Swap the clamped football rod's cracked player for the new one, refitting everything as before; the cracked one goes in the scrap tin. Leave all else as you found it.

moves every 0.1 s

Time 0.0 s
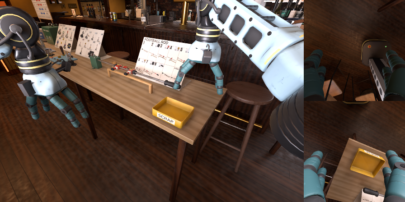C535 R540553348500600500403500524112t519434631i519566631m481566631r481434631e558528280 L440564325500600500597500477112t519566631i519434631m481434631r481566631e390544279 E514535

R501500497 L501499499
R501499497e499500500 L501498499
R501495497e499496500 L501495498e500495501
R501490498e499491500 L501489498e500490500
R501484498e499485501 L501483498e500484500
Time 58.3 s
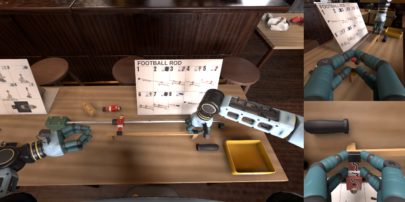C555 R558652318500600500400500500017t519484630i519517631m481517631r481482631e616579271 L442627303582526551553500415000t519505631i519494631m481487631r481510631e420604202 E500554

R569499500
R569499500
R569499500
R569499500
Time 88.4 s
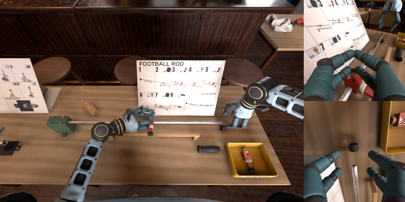C555 R598646327499600500493500400050t519467631i519533631m481533631r481468631e626563261 L503637328583527549551500414000t519505631i519494631m481487631r481510631e440619226 E500554

R514499501501493499500
R509499500
R505499499
R502499499500499500500
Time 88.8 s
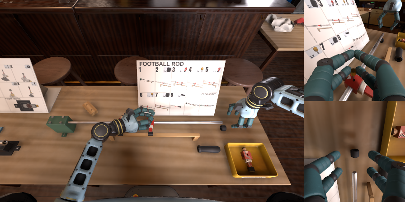C555 R602646327500600500499500400050t519467631i519533631m481533631r481468631e627563260 L503637328583527549551500414000t519505631i519494631m481487631r481510631e441619226 E500554

hold
hold
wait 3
L498499499
L497499499
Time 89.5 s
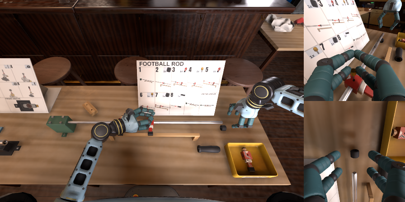C555 R602646327500600500500500400050t519467631i519533631m481533631r481468631e627563260 L503637328583527549551500414000t519505631i519494631m481487631r481510631e440619226 E500554

hold
hold
hold
L501502498
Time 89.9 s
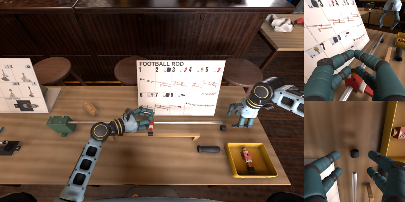C555 R602646327500600500500500400050t519467631i519533631m481533631r481468631e627563260 L502637328583527549551500414000t519505631i519494631m481487631r481510631e440619226 E500554

L503505498
L502506498
L501505499
L499504499
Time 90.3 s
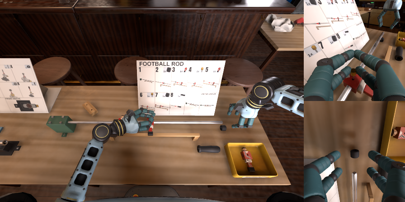C555 R602646327500600500500500400050t519467631i519533631m481533631r481468631e627563260 L503639327583527549551500414000t519505631i519494631m481487631r481510631e441619225 E500554

L499504499
L500503499
hold
hold
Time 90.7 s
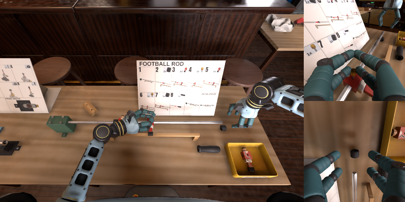C555 R602646327500600500500500400050t519467631i519533631m481533631r481468631e627563260 L503640327583527549551500414000t519505631i519494631m481487631r481510631e441619226 E500554

hold
hold
L499500499
Lt500490496i500514493m500514494r500485493
L499501500i500515493m500515494r500484493
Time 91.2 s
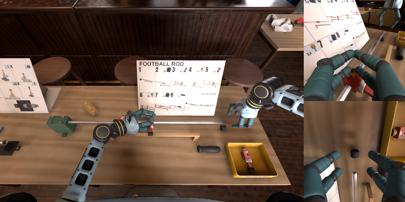C555 R602646327500600500500500400050t519467631i519533631m481533631r481468631e627563260 L503640327583527549551500414000t519505631i519494631m481487631r481510631e441619226 E500554

L499502500t500490495i500515492
L499503499
L499504499
L499505499
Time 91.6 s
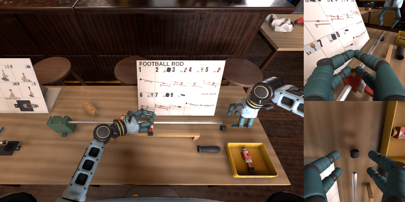C555 R602646327500600500500500400050t519467631i519533631m481533631r481468631e627563260 L503641328583527549551500414000t519505631i519494631m481487631r481509631e441619226 E500554

hold
L499503499
hold
hold
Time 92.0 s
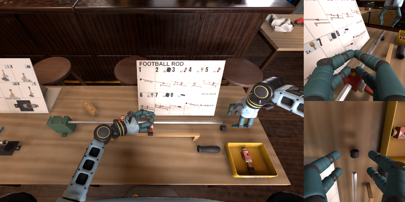C555 R602646327500600500500500400050t519467631i519533631m481533631r481468631e627563260 L503642328583527549551500414000t519505631i519494631m481487631r481509631e441619226 E500554

hold
Lt500492496i500513493m500513494r500487493
Lt500501499i500503497m500506497r500496497
Lt500511500i500491499m500497499r500506499
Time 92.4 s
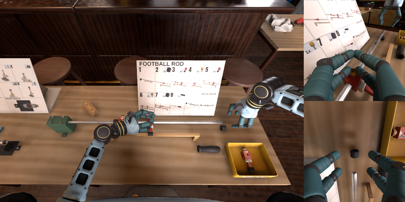C555 R602646327500600500500500400050t519467631i519533631m481533631r481468631e627563260 L503642328583527549551500414000t519505631i519494631m481487631r481509631e441619226 E500554

Lt500514500i500487500m500494500r500510500
Li500488501m500493501r500510500
Lm500495501
Lm500498500r500503500
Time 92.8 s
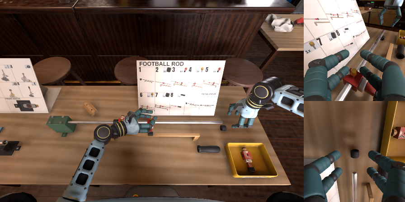C555 R602646327500600500500500400050t519467631i519533631m481533631r481468631e627563260 L503642328583527549551500414020t519519631i519482631m481481631r481519631e441619226 E500554

hold
L499496499r500499500
L498490499
L499486496
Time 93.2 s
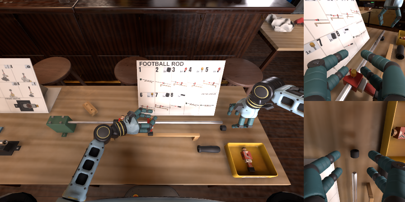C555 R602646327500600500500500400050t519467631i519533631m481533631r481468631e627563260 L503642328583527549551500414022t519519631i519481631m481481631r481520631e441619226 E500554

L503486490
L505493487
L505503488
L503511492
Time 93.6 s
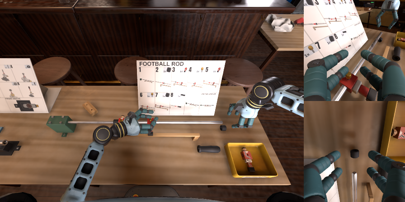C555 R602646327500600500500500400050t519467631i519533631m481533631r481468631e627563260 L505639324583527549551500414022t519519631i519481631m481481631r481519631e441618223 E500554

L501514496
L500515498
L499513499500500500500
L499511498m500502500
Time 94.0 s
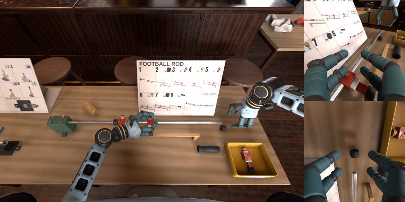C555 R602646328500600500500500400050t519467631i519533631m481533631r481468631e627563260 L505642324583526550551501414022t519519631i519481631m481479631r481519631e441618223 E500554

Lm500502501
L499502498m500503501
L499494499
L493485496
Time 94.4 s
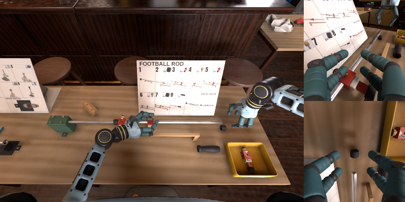C555 R602646328500600500500500400050t519467631i519533631m481533631r481468631e627563261 L505642324583526550551501414022t519519631i519481631m481479632r481519631e441618223 E500554

L482476491m500504499
L467473483m500501499
L453478475
L443483471m500499500e472485468
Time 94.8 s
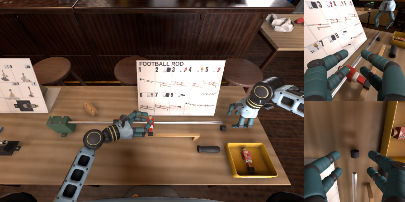C555 R602646327500600500500500400050t519467631i519533631m481533631r481468631e627563260 L496635319582527550552500414022t519519631i519481631m481482631r481519631e435616217 E500554

L438487469
L441489471m500499500
R499500500 L448491474
L459492479
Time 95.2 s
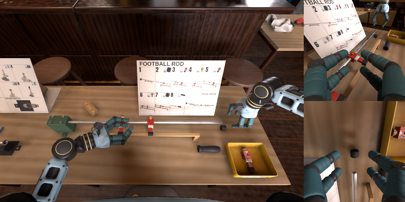C555 R602646328500600500500500400050t519467631i519533631m481533631r481468631e627563260 L477631310583527550552500414022t519519631i519481631m481481631r481519631e427610206 E500554

L469494484
L479496489
L486498493
L491499496
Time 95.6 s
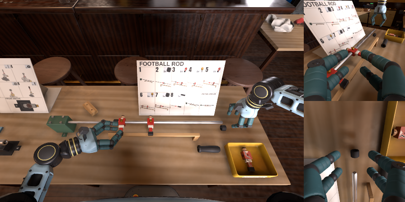C555 R602646328500600500500500400050t519467631i519533631m481533631r481468631e627563260 L469630306583527550551500414022t519519631i519481631m481481631r481519631e424607202 E500554

L495499497
hold
hold
hold
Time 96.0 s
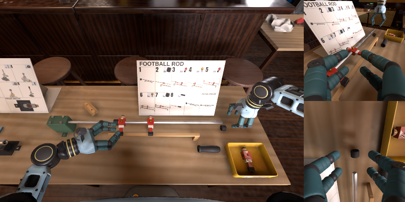C555 R602646328500600500500500400050t519467631i519533631m481533631r481468631e627563260 L468629305583526549551500414022t519519631i519481631m481481631r481519631e424606202 E500554

R499506499
R499514499
R499529499
R499540499e492512513
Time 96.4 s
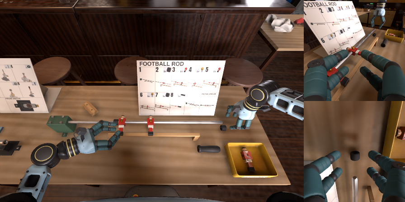C555 R602652328500600500500500400050t519467631i519533631m481533631r481468631e626565262 L468629305583526549551500414022t519519631i519481631m481481631r481519631e424606202 E500554

R499543499
R499539499
R500530499 L499500499
R500522498
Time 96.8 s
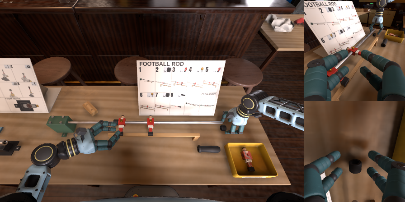C555 R602665328500600500500500400050t519467631i519533631m481533631r481468631e623569265 L468629305583526549551500414022t519519631i519481631m481481631r481519631e424606202 E500554

R499514499
R499509499
R499505499
hold
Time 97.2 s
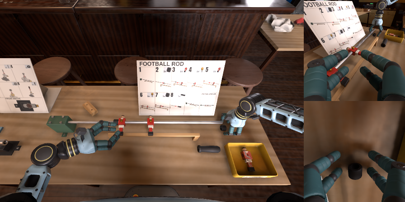C555 R602668328500600500500500400050t519467631i519533631m481533631r481468631e622571267 L468629305583526549551500414022t519519631i519481631m481481631r481519631e424606202 E500554

hold
hold
Rm500492500r500508500
Rm500492502r500507502
Rr500507502
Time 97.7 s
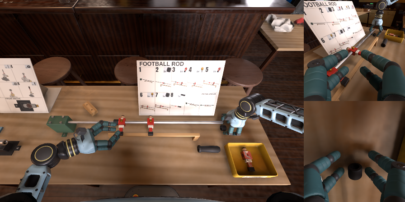C555 R602668328500600500500500400050t519467631i519533631m481527632r481473632e622571267 L468629305583526549551500414022t519519631i519481631m481481631r481519631e424606202 E500554

Rm500492502r500508502
Rm500490500r500510500
Rm500489499r500511499
Rm500488498r500512498
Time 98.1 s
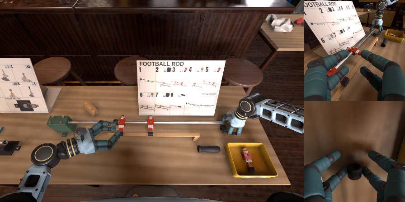C555 R602668328500600500500500400050t519467631i519533631m481520633r481480633e622571266 L468629305583526549551500414022t519519631i519481631m481481631r481519631e424606202 E500554

Rm500488498r500512498
Rm500487498
Rm500488497
hold
hold
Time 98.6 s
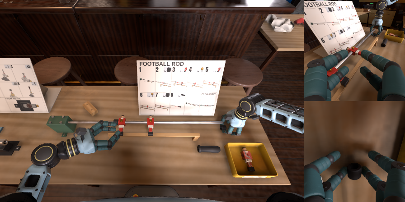C555 R602668328500600500500500400050t519467631i519533631m481520634r481480634e622571267 L468629305583526549551500414022t519519631i519481631m481481631r481519631e424606202 E500554

R500492499
R500483499
R500471499
R500464499
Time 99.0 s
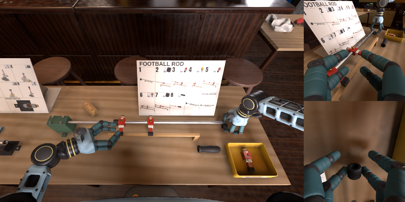C555 R602662327500600500500500400050t519467631i519533631m481519634r481480634e623569265 L468629305583526549551500414022t519519631i519481631m481481631r481519631e424606202 E500554

R499466499
R499473499
R498482500
R496489500
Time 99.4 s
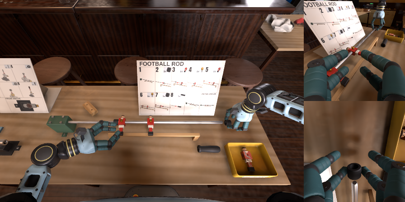C555 R602654328500600500500500400050t519467631i519533631m481519634r481480634e625565263 L468629305583526549551500414022t519519631i519481631m481481631r481519631e424606202 E500554

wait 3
R499499499
hold
hold
R495499500
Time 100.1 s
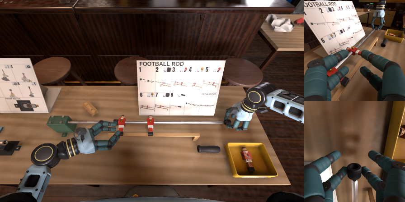C555 R601653328500600500500500400050t519467631i519533631m481519634r481480634e625565263 L468630305583526549551500414022t519519631i519481631m481481631r481519631e424606202 E500554

R490499499500499499500
R485499499
R480499499
R470500499
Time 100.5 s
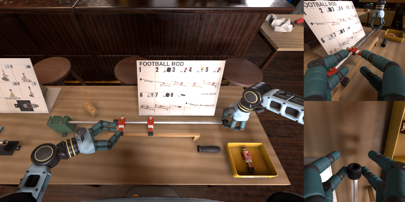C555 R597653328501600500501500400050t519467631i519533631m481519634r481480634e625566264 L468629305583526549551500414022t519519631i519481631m481481631r481519631e424606202 E500554

R458500499
R445500500
R436499500e483510525
R430499500e478513529
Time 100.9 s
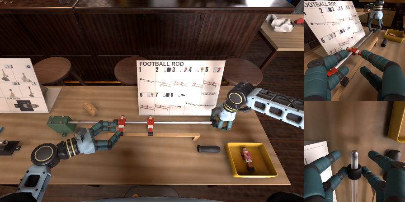C555 R581653328501600500501500400050t519467631i519533631m481520634r481480634e621569270 L468629305583526549551500414022t519519631i519481631m481481631r481519631e424606202 E500554

R428499499e474514531
R427499499e470515532
R427500499e466515532
R427500499500500501500e462515532
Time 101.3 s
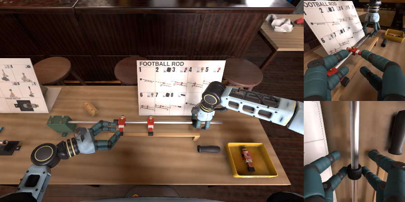C555 R557653328501600500501500400050t519467631i519533631m481520634r481481634e612574280 L468629305583526549551500414022t519519631i519481631m481481631r481519631e424606202 E500554

R428499499
R428499499
R429499500
R436499499
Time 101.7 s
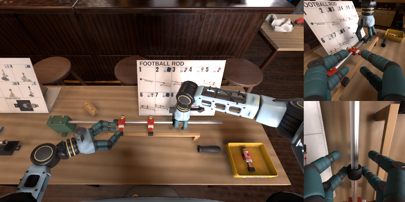C555 R533653328501600500501500400050t519467631i519533631m481519634r481481634e597578290 L468629305583526550551500414022t519519631i519481631m481481631r481519631e424606202 E500554

R445499499
R459499499
R470499499
R481499499
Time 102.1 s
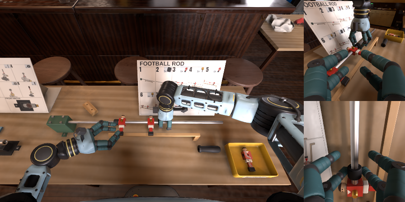C555 R518653328501600500501500400050t519467631i519533631m481520634r481481634e585581295 L468629305583526549551500414022t519519631i519481631m481481631r481519631e424606202 E500554

R488499499
hold
hold
hold
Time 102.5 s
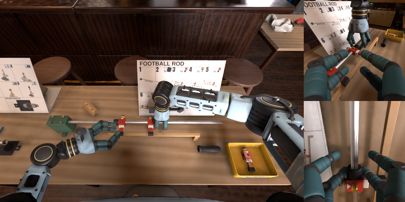C555 R515653328500600500501500400050t519467631i519533631m481520634r481481634e582581295 L468629305583526549551500414022t519519631i519481631m481481631r481519631e424606202 E500554

hold
Rm500494499r500505499
Rm500501500r500501500
Rt500498500i500502500m500502500r500498500
Rt500495500i500505500m500504499r500496499
Rt500490500i500510500m500514498r500485498
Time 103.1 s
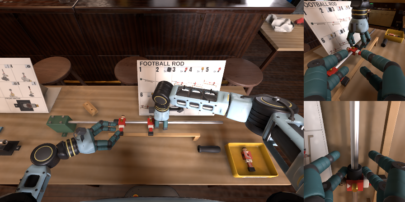C555 R515653328500600500501500400053t519465631i519534631m481522634r481479634e582581295 L468629305583526549551500414022t519519631i519481631m481481631r481519631e424606202 E500554

Rt500494500i500506500m500519497r500480497
Rt499500500i500501500m500514498r500485498
R500500499t500504500i500497500m500507498r500493498
R500496499m500501499
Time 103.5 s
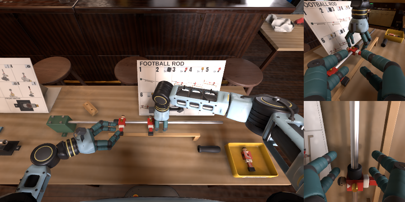C555 R515653328500600500501500400063t519460631i519540631m481537632r481463632e582581295 L468629305583526549551500414022t519519631i519481631m481481631r481519631e424606202 E500554

R500490499
R502480498t500501500m500499500r500501500
R506470497
R517470491
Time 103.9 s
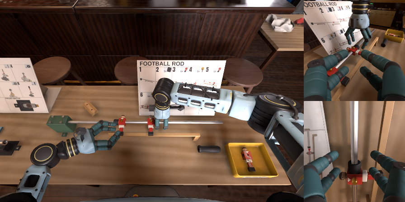C555 R515649327500600500501500400058t519463631i519537631m481537631r481463631e584579296 L468629305583526549551500414022t519519631i519481631m481481631r481519631e424606201 E500554

R532479485
R546491478e544489483
R555499474
R560503471
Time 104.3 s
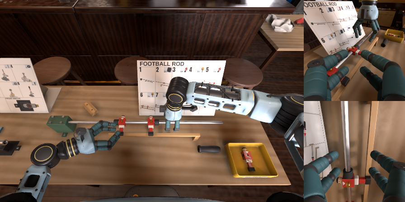C555 R528643322500600501501501400058t519463631i519537631m481537631r481464631e597576291 L468630305583526549551500414022t519519631i519481631m481481631r481519631e424606202 E500554

R561504470
R561505470
R561505470
R561505470
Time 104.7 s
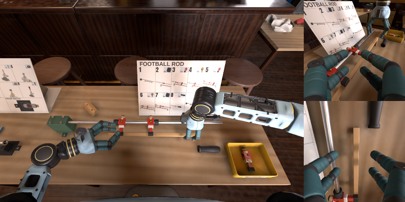C555 R547644313500600501501501400058t519463631i519537631m481537631r481464631e614572278 L468630305583526549551500414022t519519631i519481631m481481631r481519631e424606202 E500554

R560504471
R555503473499501499500
R546503478
R535502483
